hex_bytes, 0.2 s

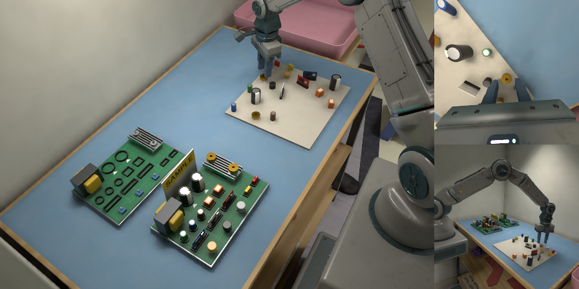R 107 726 932, 0 100 0, -38 0 93, 36. Base. Camera 774, -5 76 65, 100 6 0

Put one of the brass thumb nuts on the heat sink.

7FB8038398038027EFABC800800800
